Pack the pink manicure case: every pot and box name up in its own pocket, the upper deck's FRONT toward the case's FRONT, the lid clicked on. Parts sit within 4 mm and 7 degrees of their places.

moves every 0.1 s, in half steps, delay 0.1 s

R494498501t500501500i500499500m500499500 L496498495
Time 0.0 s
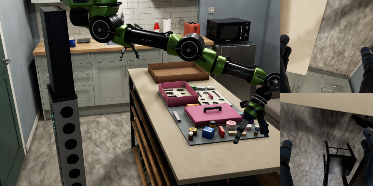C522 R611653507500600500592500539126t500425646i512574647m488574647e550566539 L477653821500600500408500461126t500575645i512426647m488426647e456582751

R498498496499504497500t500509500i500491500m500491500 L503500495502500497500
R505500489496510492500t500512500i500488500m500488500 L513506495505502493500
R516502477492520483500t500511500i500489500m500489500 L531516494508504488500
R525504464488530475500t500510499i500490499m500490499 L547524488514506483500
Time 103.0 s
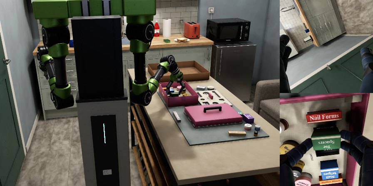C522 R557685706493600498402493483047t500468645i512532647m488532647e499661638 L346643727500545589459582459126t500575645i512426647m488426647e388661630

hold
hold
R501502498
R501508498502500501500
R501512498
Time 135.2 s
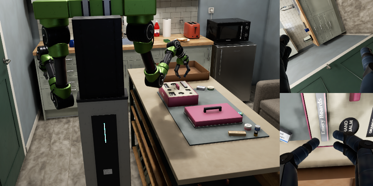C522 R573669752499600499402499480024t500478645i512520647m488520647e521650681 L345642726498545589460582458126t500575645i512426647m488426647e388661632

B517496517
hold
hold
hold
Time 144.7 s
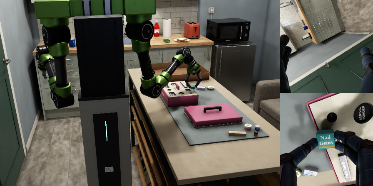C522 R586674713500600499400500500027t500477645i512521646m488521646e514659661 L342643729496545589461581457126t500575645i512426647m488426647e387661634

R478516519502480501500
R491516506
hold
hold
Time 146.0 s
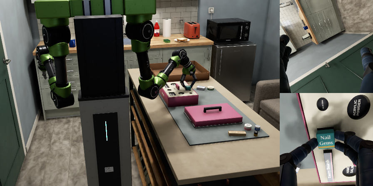C522 R581677718500600500401500483027t500477645i512521646m488521646e511659659 L342643729496545589461581457126t500575645i512426647m488426647e387661634

R499518497
R499514497
hold
hold
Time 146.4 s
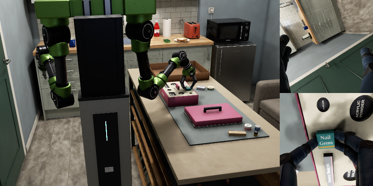C522 R581680718500600499401500483027t500477645i512521646m488521646e510660658 L342643729496545589461581457126t500575645i512426647m488426647e387661634

hold
Rt500506499i500495499m500496499
Rt500502500i500498500m500499500
Rt500499500i500501500m500501500
Rt500498500i500502500m500502500
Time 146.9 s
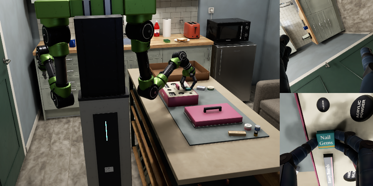C522 R581680718500600499401500483028t500477645i512521647m488522646e510660658 L342643729496545589461581457126t500575645i512426647m488426647e387661634

Rt500497500i500503500m500503500
hold
Rt500499500i500503500
Rm500501500
R499496497m500501500
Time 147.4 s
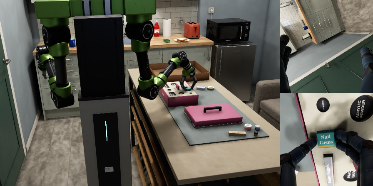C522 R581680718500600499401500483035t500473645i512525647m488525647e510660658 L342643729496545589461581457126t500575645i512426647m488426647e387661634

R499486497t500499500
R499474497
R498466499
R500466500
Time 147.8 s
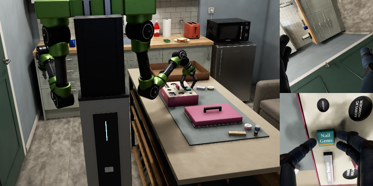C522 R581677718500600499401500483036t500473645i512526647m488526647e510660658 L342643729496545589461581457126t500575645i512426647m488426647e387661634

R498476499
R499486497
hold
hold
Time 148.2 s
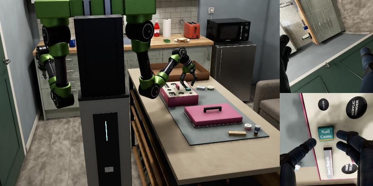C522 R581674718500600499401500483036t500472645i512526647m488526647e512659660 L342643729496545589461581457126t500575645i512426647m488426647e387661634

hold
L499498497
R501490498e502490501 L499490497e500490500
R501472498e502474501 L499472497e500474500
R499452497e503458502 L498454499e498458503
R499440497e502450504 L499440497e495450507
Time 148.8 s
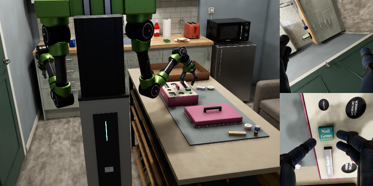C522 R581673718500600499401500483036t500472645i512526647m488526647e512658660 L343642729496545589461581457126t500575645i512426647m488426647e387659634

R498440499e502448504 L499440497e495448507
R498444499e502448504 L499444497e498448503
R498456499e498450499 L498456499e503450495
R499472497e498462496 L498472499e506462492
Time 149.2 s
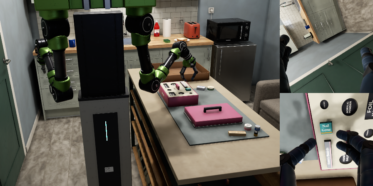C522 R581663718500600499401500483036t500472645i512526647m488526647e512649661 L342632729496545589461582457126t500575645i512426647m488426647e387651635

L499488497
hold
hold
hold
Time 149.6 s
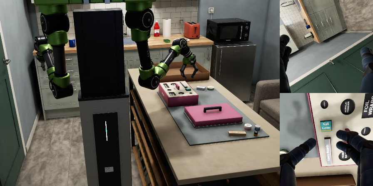C522 R581659718500600499401500483036t500472645i512526647m488526647e512644660 L342628729496545589461581457126t500575645i512426647m488426647e387646634

B501500499
B507502497
B516504494
B526507491
B534508488
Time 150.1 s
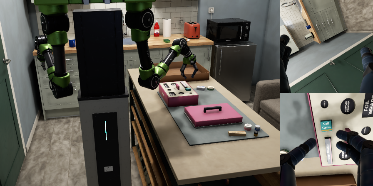C522 R581659718500600500401500484036t500472645i512526647m488526647e511644662 L343627732497545589460582458126t500575645i512426647m488426647e386646637

B542510486
B548512483
B553514481
B557514480
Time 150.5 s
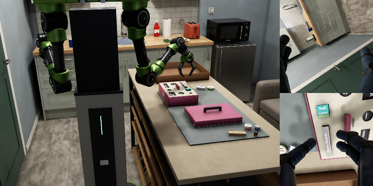C522 R578659730500600499401500488036t500472645i512526647m488526647e506644676 L341627753501545589459582459126t500575645i512426647m488426647e381646656

B560514479
B561514478
B561515478
B560515479
